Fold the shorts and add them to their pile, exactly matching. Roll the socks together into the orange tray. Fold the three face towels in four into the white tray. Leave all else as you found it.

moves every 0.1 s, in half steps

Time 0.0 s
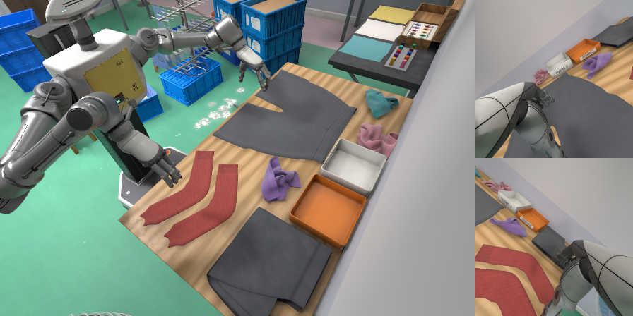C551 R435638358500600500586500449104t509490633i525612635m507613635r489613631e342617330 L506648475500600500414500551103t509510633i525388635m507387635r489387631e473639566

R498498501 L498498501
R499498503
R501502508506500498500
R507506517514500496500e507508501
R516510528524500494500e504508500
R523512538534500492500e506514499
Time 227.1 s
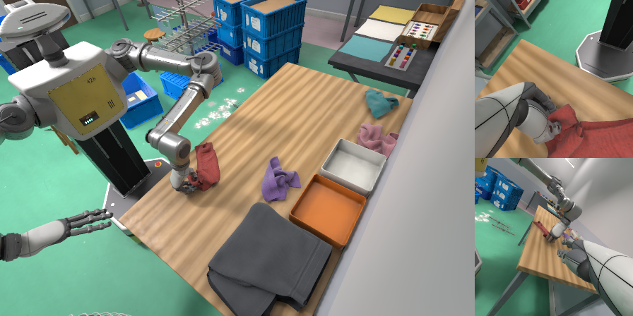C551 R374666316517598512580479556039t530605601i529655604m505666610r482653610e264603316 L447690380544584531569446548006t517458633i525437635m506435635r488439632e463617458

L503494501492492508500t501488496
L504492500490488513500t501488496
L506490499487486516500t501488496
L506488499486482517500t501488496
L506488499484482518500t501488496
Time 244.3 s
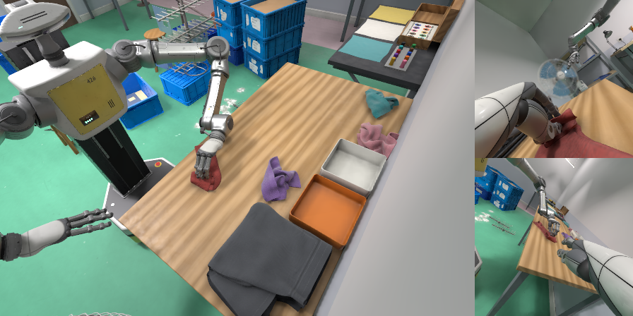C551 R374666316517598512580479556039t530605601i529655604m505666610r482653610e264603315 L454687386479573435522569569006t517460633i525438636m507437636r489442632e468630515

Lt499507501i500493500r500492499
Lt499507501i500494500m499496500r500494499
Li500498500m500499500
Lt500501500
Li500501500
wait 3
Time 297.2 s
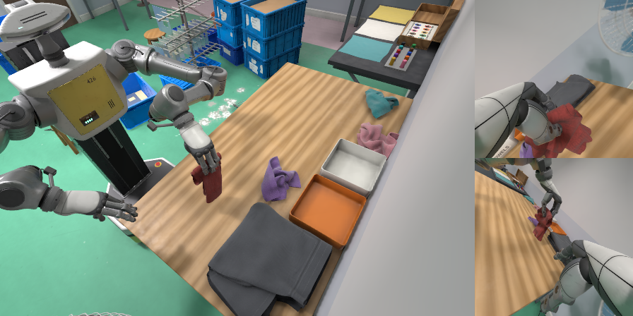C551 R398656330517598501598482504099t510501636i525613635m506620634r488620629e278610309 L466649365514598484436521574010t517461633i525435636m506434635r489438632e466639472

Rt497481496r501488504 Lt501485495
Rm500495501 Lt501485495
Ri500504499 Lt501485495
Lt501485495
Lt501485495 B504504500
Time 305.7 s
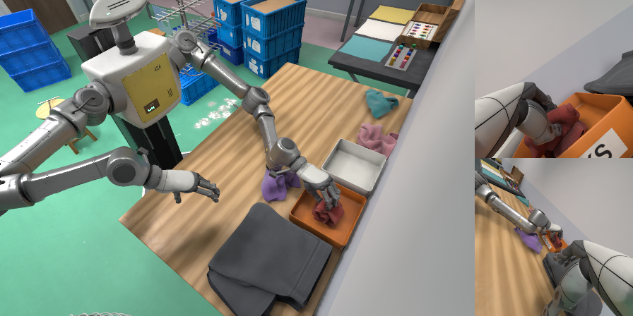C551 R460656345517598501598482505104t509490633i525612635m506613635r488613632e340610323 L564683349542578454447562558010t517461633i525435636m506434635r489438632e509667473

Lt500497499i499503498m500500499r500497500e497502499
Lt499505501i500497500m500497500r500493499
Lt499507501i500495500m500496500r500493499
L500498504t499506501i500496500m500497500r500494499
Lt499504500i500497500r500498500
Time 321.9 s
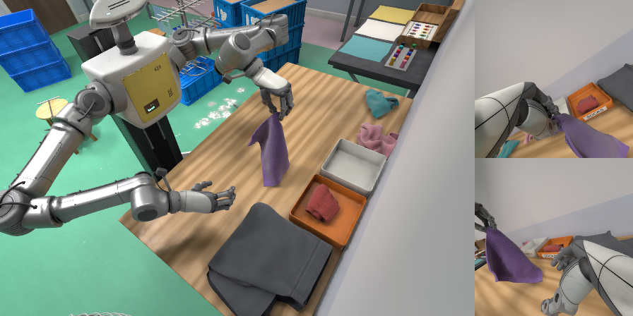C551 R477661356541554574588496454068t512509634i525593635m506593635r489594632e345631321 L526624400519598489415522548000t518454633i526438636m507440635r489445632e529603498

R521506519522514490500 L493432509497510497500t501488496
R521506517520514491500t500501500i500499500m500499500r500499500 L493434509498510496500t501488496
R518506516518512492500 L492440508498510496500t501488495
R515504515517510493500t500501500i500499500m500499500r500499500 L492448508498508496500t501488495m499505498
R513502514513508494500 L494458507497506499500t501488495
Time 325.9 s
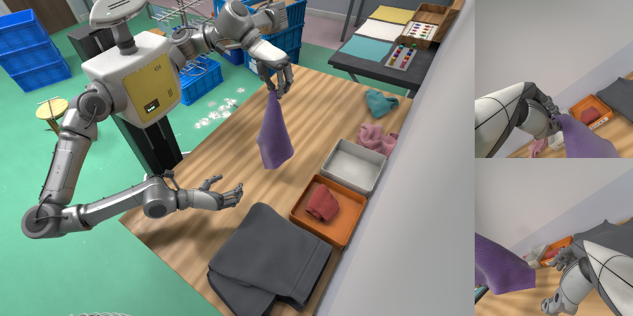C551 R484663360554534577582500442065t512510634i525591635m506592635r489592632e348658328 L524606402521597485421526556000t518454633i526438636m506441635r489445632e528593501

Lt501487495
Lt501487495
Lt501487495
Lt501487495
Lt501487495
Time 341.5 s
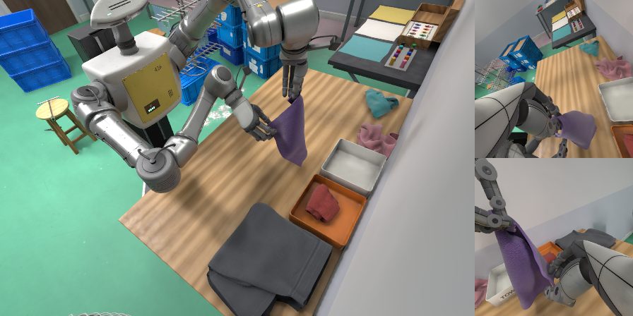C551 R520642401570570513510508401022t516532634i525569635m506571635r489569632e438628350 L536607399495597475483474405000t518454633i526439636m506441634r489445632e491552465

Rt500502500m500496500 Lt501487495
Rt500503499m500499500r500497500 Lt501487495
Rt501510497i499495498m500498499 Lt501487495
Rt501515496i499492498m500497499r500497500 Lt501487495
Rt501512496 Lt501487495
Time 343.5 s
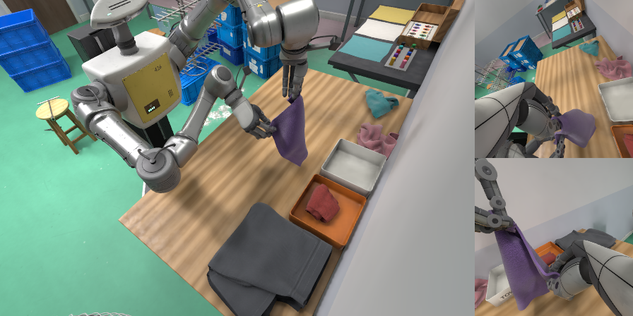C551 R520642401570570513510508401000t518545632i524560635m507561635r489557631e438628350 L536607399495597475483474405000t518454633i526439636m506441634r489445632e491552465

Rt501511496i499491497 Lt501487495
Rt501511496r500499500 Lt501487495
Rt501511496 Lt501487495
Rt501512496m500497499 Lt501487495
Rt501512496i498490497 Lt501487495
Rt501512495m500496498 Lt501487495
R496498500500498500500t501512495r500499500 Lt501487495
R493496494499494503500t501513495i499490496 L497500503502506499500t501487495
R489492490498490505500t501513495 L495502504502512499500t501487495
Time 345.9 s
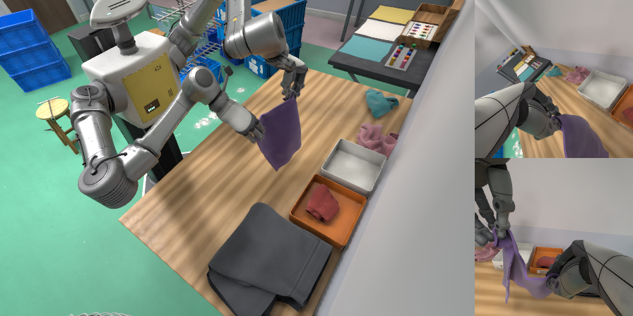C551 R508632387539589526562496421000t518545633i525559635m507560634r489555631e415614332 L534613405493600495420492441000t518454633i526439636m506442634r489445632e493546478

R493486494489484505500t501512495e487478495 L493508509504534494500t501487495
R494486492489484505500t501512495 L493508509504534494500t501487495
R494486492490482507500t501512495 L493508509503534492500t501487495
R495486493490484507500t501512495 L493508509503534492500t501487495e507494525
R493488494489484505500t501512495 L493508509501534493500t501487495e507494527
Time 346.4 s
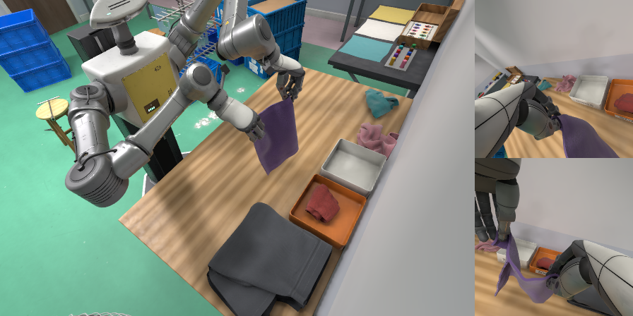C551 R507629385530593522573492432000t518545633i525559635m507560634r489555631e412609330 L533615407499600500405499468000t518454633i526439636m506442634r489445632e495544485

R494490496489486505500t501512496m499496499 L491508510501536493500t501487495
R494488496489486505500t501512496 L491508510501536493500t501487495
R496488495491486504500t501513495 L493508509501534493500t501487495r500501500
R496488495491488504500t501513495i498490496 L495508509499532494500t501487495
R496490495491490504500t501513495m500496498 L494506507498532494500t501487495
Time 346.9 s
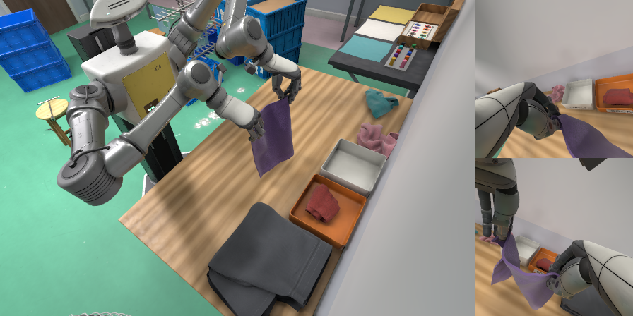C551 R506627383524596517581490442000t518545633i525559635m506560635r489555631e410605329 L531618409505600501400505499000t518453633i526439636m506442634r489446632e498544495

R497490497491490504500t501513495 L493504509498532494500t501487495
R497492497492490506500t501513495 L493504509498530496500t501487495
R497492497491492504500t501513495 L495504509498530496500t501487495e512510534
R496492495490492502500t501513495 L495506509498532496500t501487495
R494492496488492503500t501513495 L495504509497532497500t501487495
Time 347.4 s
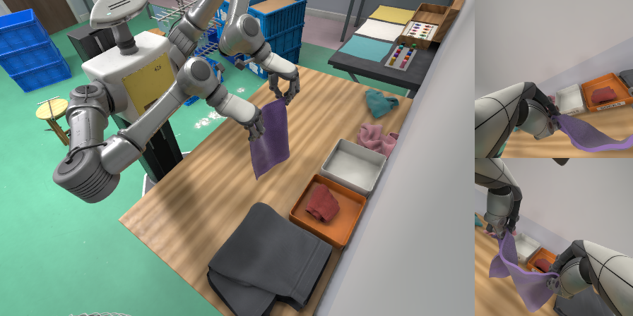C551 R505625381520598510586488450000t518546633i525559635m506560635r489555631e409602330 L530619410509600497404510527000t518453633i526439636m506442634r489446632e501546505

R494492496488492503500t501513495 L495504509497532497500t501487495
R497492497490492502500t501513495 L497504508497532497500t501487495
R498492496490492502500t501513495 L494504507498532496500t501487495
R497492497490494502500t501513495 L494504507498532496500t501487495
R496494495490494502500t501513495 L494504507497530497500t501487495e514518533
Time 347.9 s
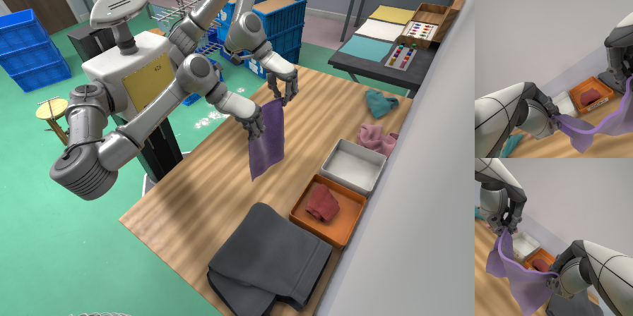C551 R504624380517599502589486457000t518546633i525559635m506560635r489555631e409600330 L530621412511599493416513553000t518453633i526438636m506442634r489446632e505551516

R497494497492494501500t501513495 L497502508497528497500t501487495
R497494497491494500500t501512495 L496502506497526497500t501487495
R497494497491496500500t501512495 L496504506497526497500t501487495
R497496497492496501500t501513495 L496502506498522496500t501487495
R497496499494496501500t501513495 L495502504499520498500t501487495
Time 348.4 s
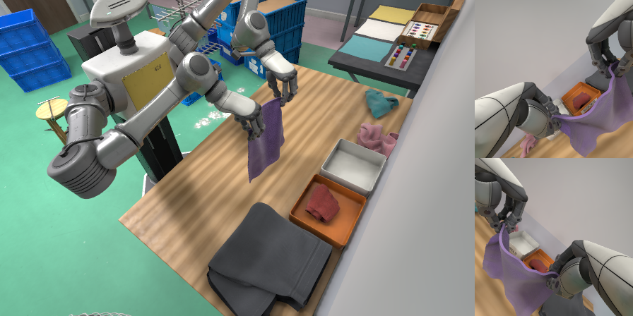C551 R504623378516599496591483462000t518546633i525559635m506560635r489555631e409598330 L529622413512599488430517570000t518453633i526438636m506442634r489446632e508555524

R496494500496496500500t501512495 L494500502499516498500t501487495
R496494500496496500500t501512495 L497500503497512499500t501487495
R497496499t501512495 L497498503498506501500t501487495
Rt501513495 L498498501t501487495
Rt501513495 Lt501487495
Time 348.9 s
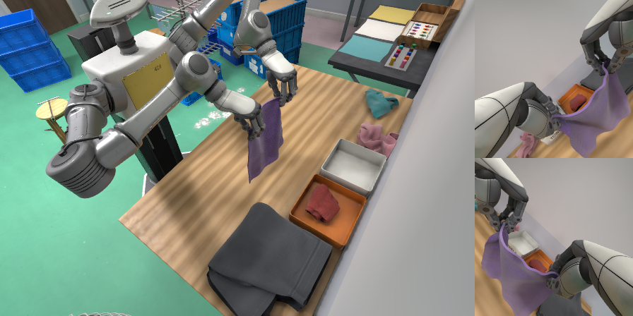C551 R504622378516598494592483464000t518546633i525559635m506560635r489555631e408598330 L529622413511598486435518574000t518453633i526438636m506442634r489446632e509557527

Rt501513495 Lt501487495
Rt501512495 Lt501487495
Rt501512495 Lt501487495
Rt501513495 L496498502t501487495
Rt501513495 L496498500t501487495
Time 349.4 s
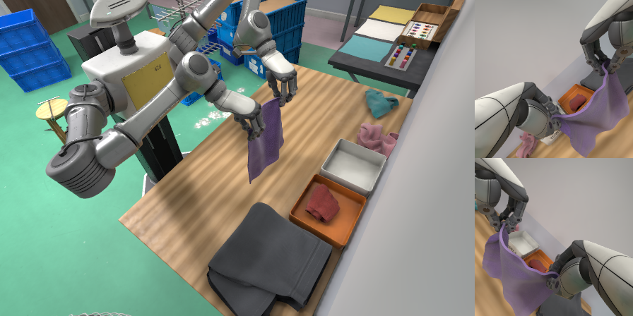C551 R504622378516598494592483464000t518546633i525559635m506560635r489555631e408598330 L529622413511598486435517574000t518453633i526438636m506442634r489446632e509557527

Rt501513495 Lt501487495
Rt501513495 L497498499502502499500t501487495
Rt501513495 L498498501t501487495
Rt501513495 Lt501487495
Rt501513495 Lt501487495
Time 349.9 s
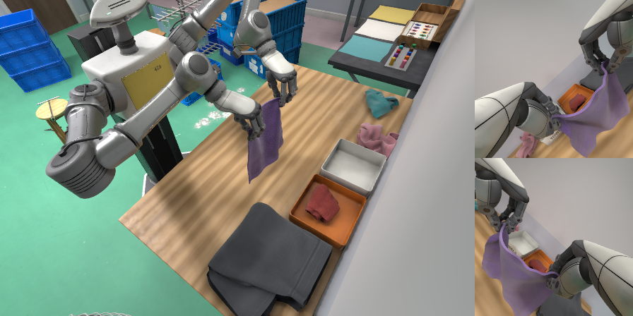C551 R504622378516598494592483464000t518546633i525559635m506560635r489555631e408598330 L529622413511599487436517575000t518453633i526438636m506442634r489446632e509557527

Rt501513495 Lt501487495
Rt501513495 Lt501487495
Rt501513495 Lt501487495
Rt501513495 Lt501487495
Rt501513495 Lt501487495
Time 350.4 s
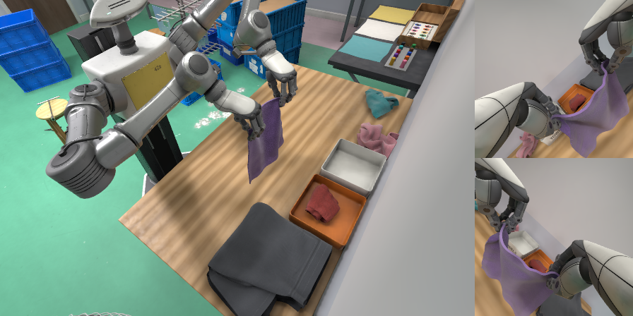C551 R504622378516598494592483464000t518546633i525559635m506560635r489555631e408598330 L529622413511599487436517575000t518453633i526438636m506442634r489446632e509557527

Rt501513495 Lt501487495
Rt501513495 Lt501487495
Rt501513495 Lt501487495
Rt501513495 Lt501487495
Rt501513495 Lt501487495
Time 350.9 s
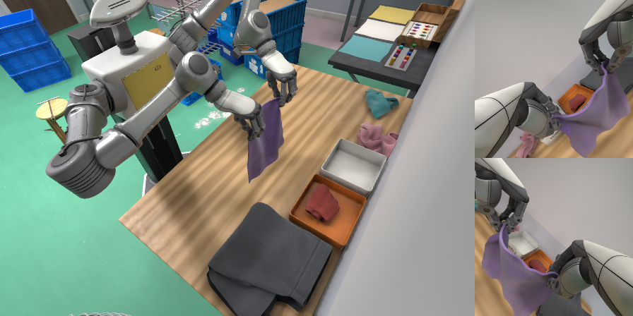C551 R504622378516598494592483464000t518546633i525559635m506560635r489555631e408598330 L529622413511599487436517575000t518453633i526438636m506442634r489446632e509557527

Rt501513495 Lt501487495
R498500501t501513495 L496500502t501487495
Rt501513495e502496499 Lt501487495e504494494
Rt501513495e501492497 Lt501487495e508488492
R496498502t501513495e501488497 Lt501487495e513484490
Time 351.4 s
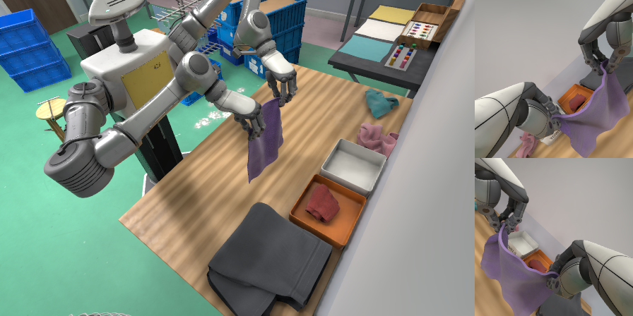C551 R504622378516598494592482464000t518546633i525559635m506560635r489555631e408596330 L529622413511599487436517575000t518453633i526438636m506442634r489446632e509555526

Rt501513495e503490497 L498500501t501487495e515484489
Rt501513495e503490497 Lt501487495e517484488
Rt501513495e503490497 Lt501487495e519484488
Rt501513495e503488497 Lt501487495e519482489
Rt501513495e501486497 Lt501487495e519482488
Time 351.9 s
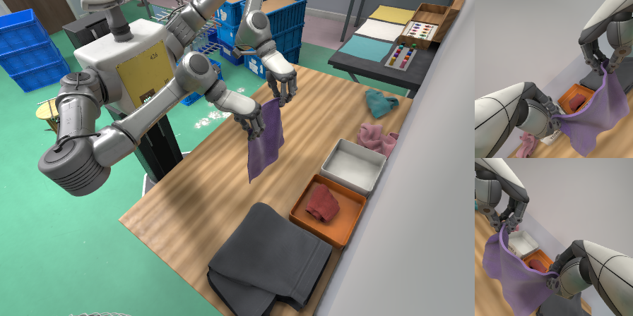C551 R504622378516598494592483464000t518546633i525559635m506560635r489555631e408593329 L529622413511599487436517575000t518453633i526438636m506442634r489446632e513551525

Rt501513495e501486497 Lt501487495e517484488
Rt501513495e501488497 Lt501487495e517486488
Rt501513495e502492499 Lt501487495e515488489
Rt501513495e502494499 L498496501t501487495e513492490
R498496501t501513495 Lt501487495e509494492
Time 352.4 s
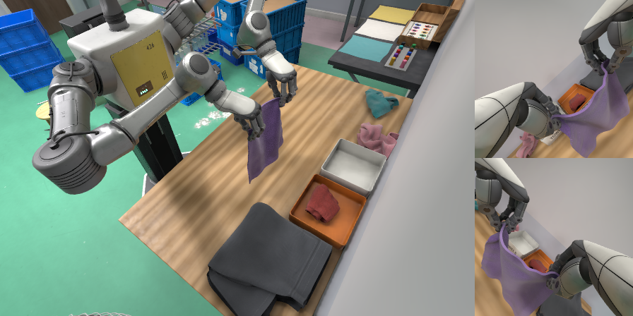C551 R504622378516598494592482464000t518546633i525559635m506560635r489555631e408590328 L529622413511599487436517575000t518453633i526438636m506442634r489446632e517547523

Rt501513495 Lt501487495
Rt501513495 Lt501487495
Rt501513495 Lt501487495
Rt501513495 Lt501487495
Rt501513495 Lt501487495
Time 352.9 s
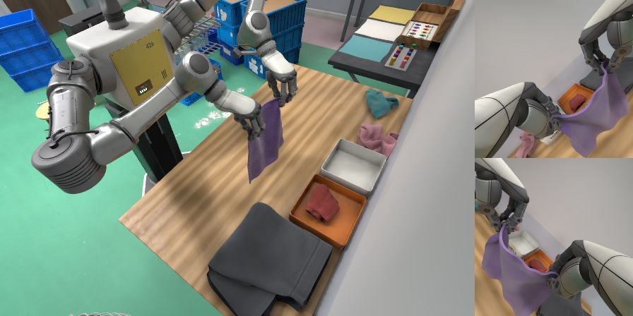C551 R504622378516598494592483464000t518546633i525559635m506560635r489555631e408589328 L529622413511599487436517575000t518453633i526438636m506442634r489446632e517546523

Rt501513495 Lt501487495
Rt501513495 Lt501487495i497513495
R497502499500502500500t501513495 L498500501500498500500t501487495
R497510499501504502500t501513495 L497510499501496502500t501487495
R497520497502508504500t501513495 L497520499501492502500t501487495
R498530494502510506500t501513495 L500530500503490503500t501487495
R498536494503512507500t501513495 L502534499504488505500t501487495
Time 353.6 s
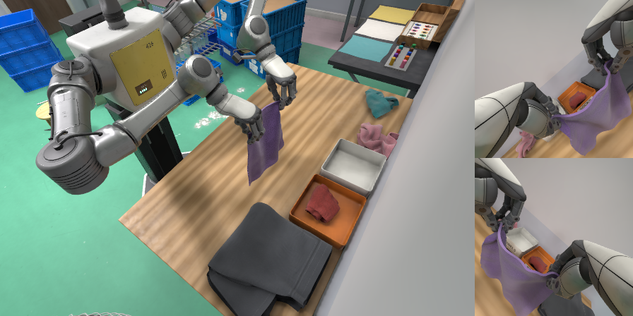C551 R504626377514599494590485460000t518546633i525559635m506560635r489555631e409591328 L529626413510599489432515572000t518453633i526438636m506442634r489446632e518548520

R498538494503514507500t501513495 L502538499505488507500t501487495
R498538494503512507500t501513495 L502538499505488507500t501487495e507508466
R499536494503508507500t501513495 L504534498506490504500t501487495
R500530491503506507500t501513495 L503530497506494504500t501487495
R505524491503504507500t501513495 L507526495507498506500t501487495
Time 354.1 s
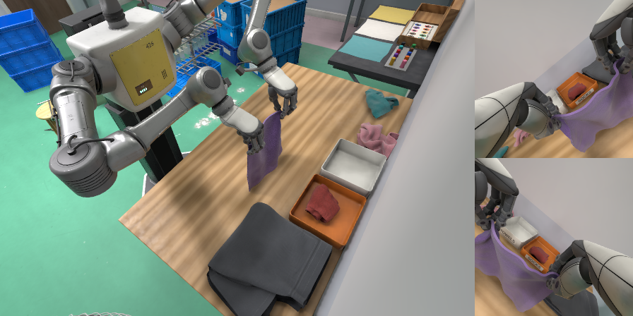C551 R504636375506600496587493451000t518545633i526559635m506560635r489555631e412596330 L530636412506600494425508566000t518453633i526438636m506442634r489446632e520550513

R511522491506502508500t501513495 L512522493508500508500t501487495
R517520488506500508500t501513495 L519518488508500508500t501487495
R521518484506500508500t501513495 L521518482508500508500t501487495
R524518481504500509500t501513495 L524518481505500507500t501487495
R524520481503500507500t501513495e512502508 L524520481504500505500t501487495
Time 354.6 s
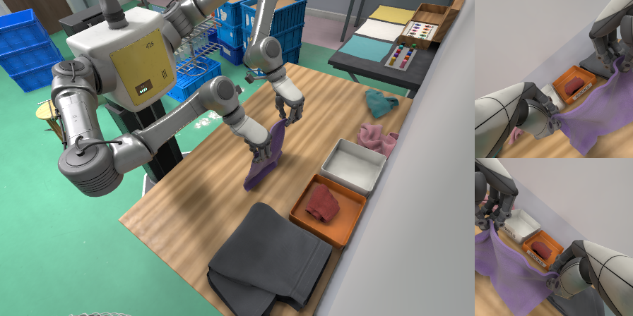C551 R508642373499600501587501450000t518545633i526559635m506560635r489555631e415598331 L534642410499600501425499566000t518453633i526438636m506442634r489446632e521551507

R523522483t501513495 L525522483503500503500t501487495
R523522483501500502500t501513495 L523522483t501487495
R523526482501500502500t501513495 L523526483501500502500t501487495
R525526483503500501500t501513495 L523526482501500502500t501487495e503522466
R525528483t501513495 L524528481501500502500t501487495e502520464
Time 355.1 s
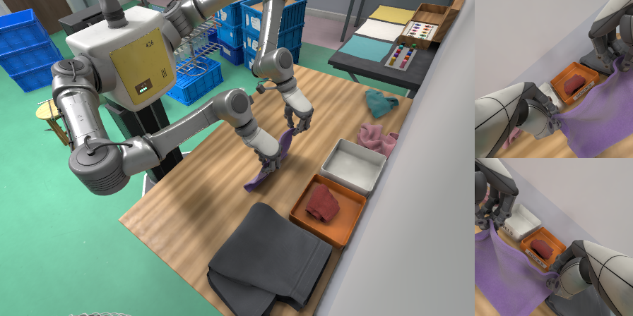C551 R515649367494600503587506451000t518545633i526559635m506560635r489555631e418600333 L542649404496600504425494566000t518453633i526438636m506442634r489446632e522555500

R524526481500500500500t501513495 L524524481t501487495
R523524482500500500500t501513495 L523524483500500500500t501487495
R521526484t501513495 L521526484t501487495
R523526483499500498500t501513495 L523526483499500498500t501487495
R523526483498500494500t501513495 L525524483498500494500t501487495
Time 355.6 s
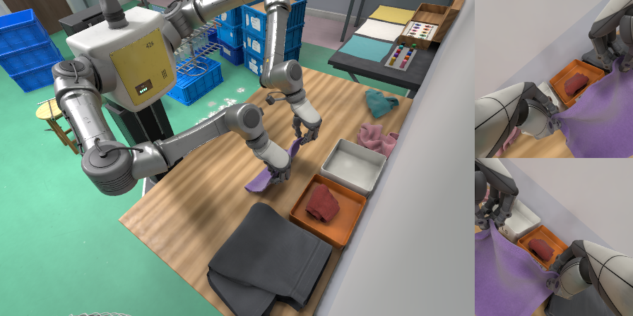C551 R522656362494600503587507451000t518545633i526559635m506560635r489555631e421604335 L548656399495600504425494566000t518453633i526438636m506442634r489446632e524561493

R523526483494500492500t501513495 L523526483495500493500t501487495
R521524482493500490500t501513495 L521524484492500491500t501487495
R520522485493500488500t501513495 L520524485489500490500t501487495
R517522488492500486500t501513495 L517522488488500488500t501487495
R511520491491500484500t501513495e496522502 L512520493488500488500t501487495
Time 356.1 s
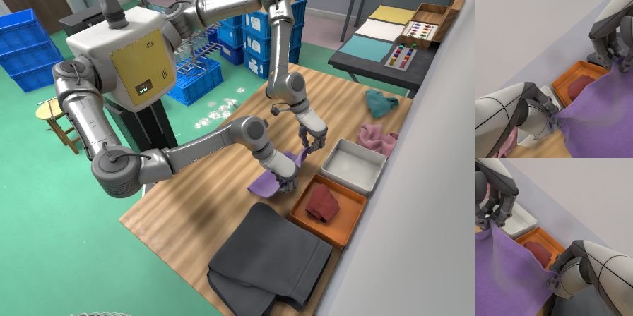C551 R528662358501600499587498451000t518545633i526559635m506560635r489555631e422611337 L554662395502600498425503566000t518453633i526438636m506442634r489446632e527571492

R504516494493500483500t501513495 L505516496488500488500t501487495
R496512500493500483500t501513495 L496512502488500488500t501487495
R490510507492500486500t501513495 L490508507488500488500t501487495e509536516
R485506511491500484500t501513495 L485506511487500486500t501487495e508532518
R481506512490500482500t501513495 L482508514487500486500t501487495
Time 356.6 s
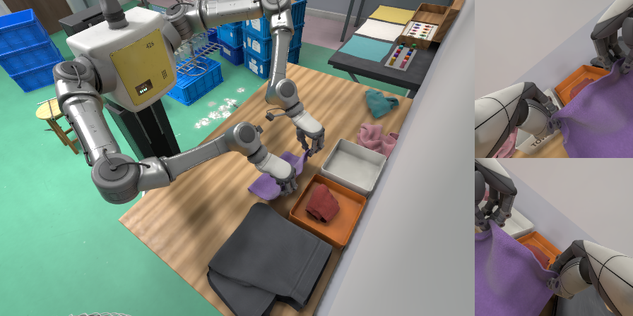C551 R529666358516598491585481452000t518546633i526559635m506560635r489555631e418616335 L555666395515598487426519565000t518453633i526438636m506442634r489446632e529580497

R478506514490500482500t501513495 L479508516485500485500t501488495
R477508517490500482500t501512495 L479508516485500485500t501488495
R475508517490500482500t501512495 L477508517485500485500t501488495
R475512517490500482500t501512495 L475512517487500486500t501488495
R475516517490500482500t501512495 L475516517487500484500t501488495
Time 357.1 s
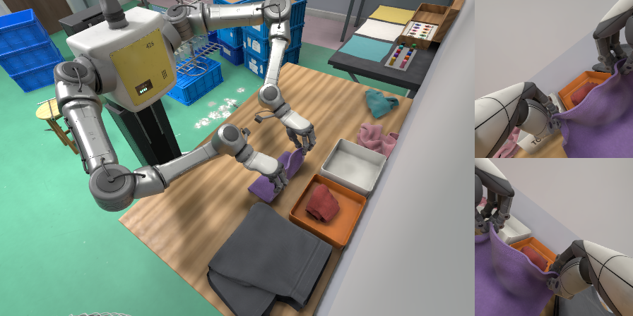C551 R524668361532593482581464454000t518546633i526559635m506560635r489555631e411625334 L550669398528593475430537561000t518453633i526438636m506442634r489446632e531591505

R473524518489500481500t501512495e478542505 L471522519487500484500t501488495
R469530520489500481500t501512495e476544506 L470528522484500483500t501488495
R467532521489500481500t501512495 L468532522484500483500t501488495
R468532522488500481500t501512495 L468534522485500485500t501488495e497556508
R470530522488500483500t501512495 L470530522487500486500t501488495e496548506
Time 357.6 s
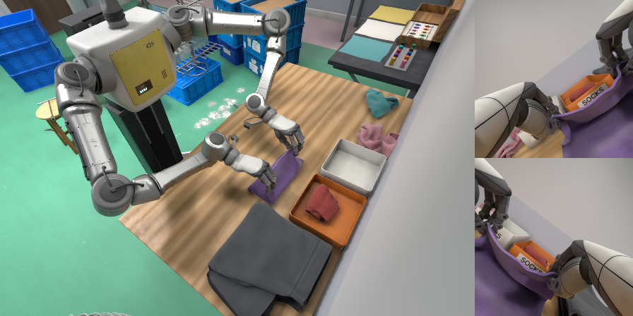C551 R517675366547584473573446458000t518546632i526559635m506560635r489555631e405637336 L543675403541584464437555555000t518453633i526438636m506442634r489446632e531604509

R475526517492500486500t501512495 L475524517488500488500t501488495e496540500
R481518512495500489500t501512495 L481520512492500491500t501488495e496536500
R490510507t501512495 L490510507t501488495e497520499
Rt501512495 L496502502t501488495
Rt501512495 Lt501488495
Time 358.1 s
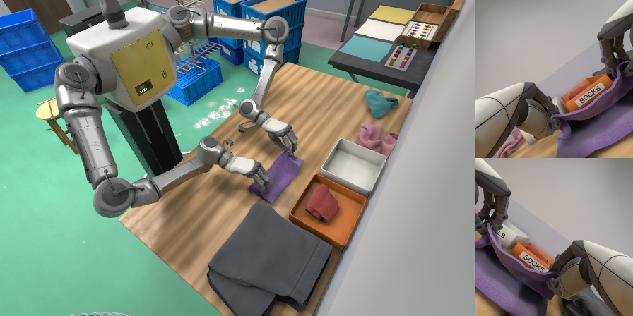C551 R513679369553579470569439461000t518546632i526559635m506560635r489555631e402643338 L540679406547578459441562551000t518453633i526438636m506442634r489446632e530611509

Rt501512495 Lt501488495
Rt501512495 Lt501488495
R498492501501500502500t501512495 L498492501501500502500t501488495
R496476502503500507500t501512495 L496478502506500508500t501488495
R494460502508500514500t501512495 L495460504512500512500t501488495
R493444503513500520500t501512495e516448482 L493444505516500517500t501488495e507428506
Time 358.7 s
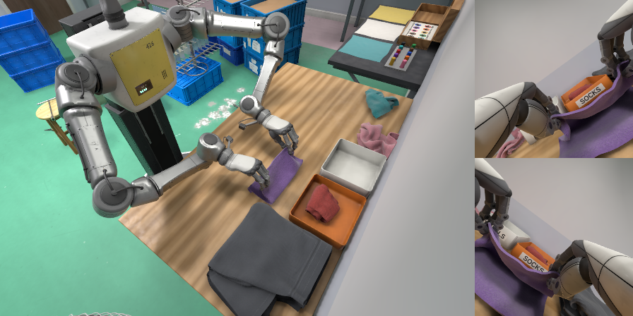C551 R513676369549583472572444459000t518546632i526559635m506560635r489555631e403640336 L540676406542582462438557554000t518453633i526438636m506442634r489446632e531606511

R491436504515500524500t501512495e522436480 L492436506519500520500t501488495e504414505
R490432507513500525500t501512495e523434482 L490432507520500522500t501487495e501412506
R486434508513500525500t501513495e520438485 L487434510519500520500t501487495e497416508
R482434514511500521500t501513496e517440488 L480434513516500517500t501487495e493420509
R475434517511500519500t501513496 L473434518513500516500t501487495e491424508
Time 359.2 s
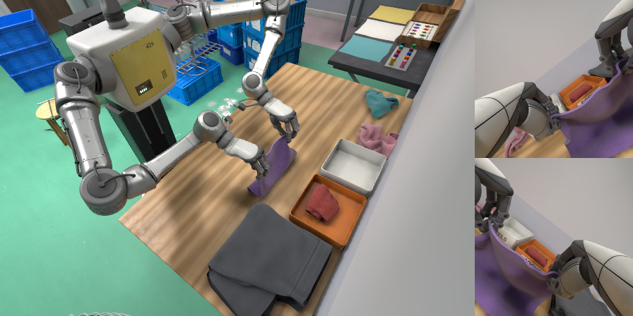C551 R510660371531594483581465454000t518546633i526559635m506560635r489555631e407624332 L536660409527593476430536561000t518453633i526438636m506442634r489446632e531585513

R466432523510500518500t501513495 L466432523513500514500t501487495
R462432527509500516500t501512495r500499500 L464432527514500513500t501487495
R459436531508500514500t501512495 L460436528514500512500t501487495
R462440527508500514500t501512495 L459440526512500512500t501487495
R466450523506500515500t501512495 L464450522509500511500t501487495e481444512
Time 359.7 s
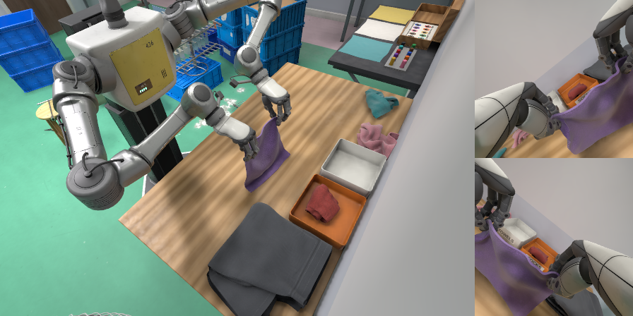C551 R500644378518598491585480452000t518546633i526560635m506560635r489554631e409612330 L526644416515598486426520565000t518453633i526438636m506442634r489446632e527568518

R474458520506500513500t501513495e510462498 L473460518509500511500t501487495
R479468516506500513500t501513495e508466499 L479468516510500509500t501487495
R483474512507500510500t501513495 L483472512508500508500t501487495
R484480509506500508500t501513495 L484478509508500508500t501487495
R488484507504500509500t501513495 L488484507508500508500t501487495
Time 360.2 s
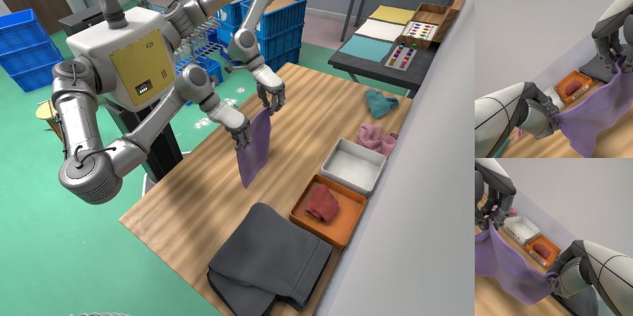C551 R495637382508600495587490451000t518546633i526560635m506560635r489554631e411604329 L521637419508599493425511566000t518453633i526438636m506442634r489446632e523558521

R492486506504500509500t501513495 L491488504507500506500t501487495
R495490504503502507500t501513495 L494492502505500507500t501487495
R502496499505502507500t501513495 L501496497505500507500t501487495
R508502494505500507500t501513495 L507500495507500506500t501487495
R514508487505500507500t501513495 L515506489507500506500t501487495
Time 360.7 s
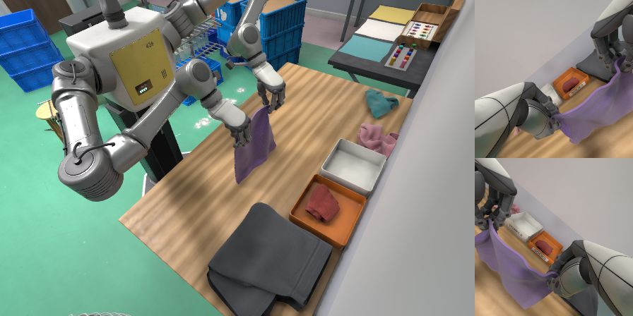C551 R494635383501600499587499450000t518546633i526559635m506560635r489554631e412602330 L520635420501600498425502566000t518453633i526438636m506442634r489446632e522554519

R519510483502500506500t501513495 L520510485504500505500t501487495
R524512481502500506500t501513495 L524512481504500505500t501487495
R527514482502500506500t501513495 L528514479504500505500t501487495
R528516479504500505500t501513495 L530514478504500505500t501487495
R530516478504500505500t501513495 L530516478504500505500t501487495
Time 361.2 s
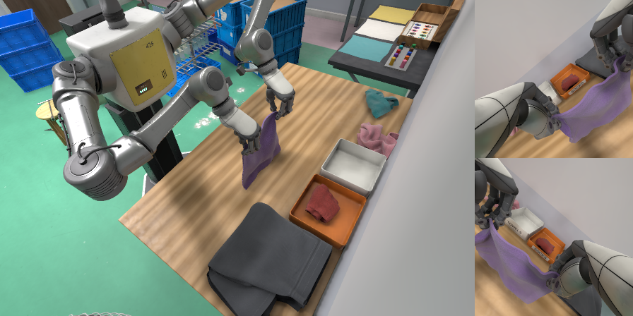C551 R501639378495600503587506451000t518546633i526559635m506560635r489554631e414603331 L527639415496600503425494566000t518453633i526438636m506442634r489446632e523556514

R533516475502500506500t501513495 L531518476504500505500t501487495e504506463
R536520473502500506500t501513495 L534520472504500505500t501487495
R539524470504500505500t501513495 L539522470504500505500t501487495
R541526469504500505500t501513495 L544524470504500505500t501487495
R541526469502500504500t501513495 L541526469503500503500t501487495
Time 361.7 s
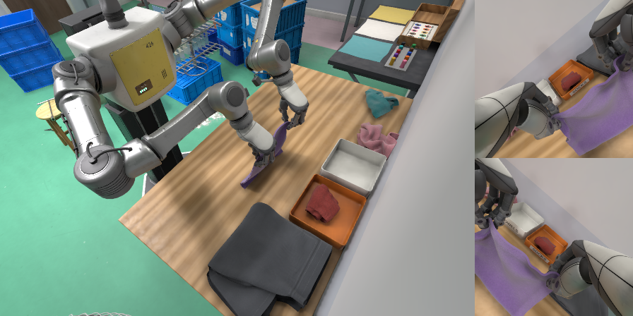C551 R509644371489599506586512451000t518546633i526559635m506560635r489554631e418605333 L536644409491599508426488566000t518453633i526438636m506442634r489446632e524558505

R538526473501500502500t501513495 L538526473t501487495
R535528474t501513495e516512513 L535528474t501487495
R532528478498500496500t501513495e514514512 L532528478498500496500t501487495
R529528477497500493500t501513495e513514510 L530530478496500495500t501487495
R526530480495500493500t501513495 L526530480493500494500t501487495
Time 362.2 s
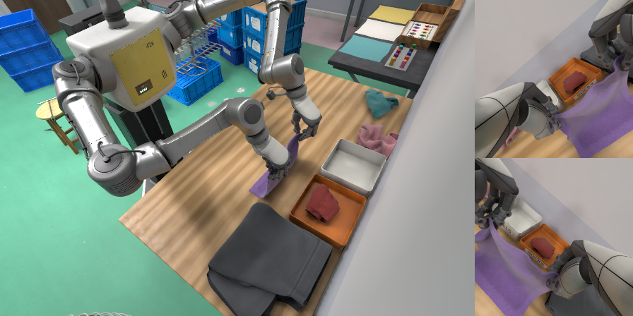C551 R520653363489599506586513451000t518546633i526559635m506560635r489554631e422608336 L547653401491599508426488566000t518453633i526438636m506442634r489446632e526565497

R521530484494500492500t501513495 L521530484492500492500t501487495e507532480
R517528488495500489500t501513495 L517528488492500492500t501487495
R510528489494500487500t501513495 L511528491492500491500t501487495
R506530493493500488500t501513495 L508528492491500489500t501487495
R505526496491500484500t501513495 L505526496487500486500t501487495
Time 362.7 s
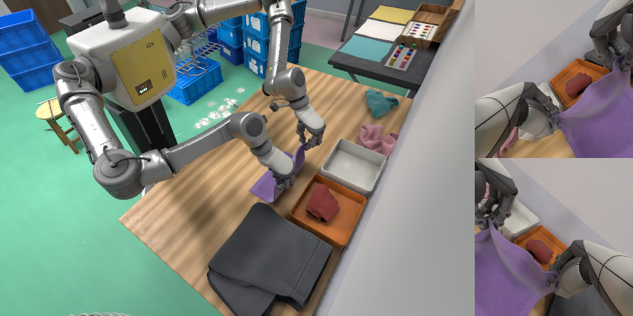C551 R525661360497600501587503451000t518546633i526559635m506560635r489554631e421614337 L552661397498600502425497566000t518453633i526438636m506442634r489446632e528573496

R503526497490500482500t501513495 L504526498485500485500t501487495
R501522497489500481500t501513495 L502524499484500483500t501487495
R496520502489500479500t501513495 L499520503484500483500t501487495
R489516505489500479500t501513495 L492516506483500481500t501487495
R482514510488500477500t501513495 L483512512483500481500t501487495
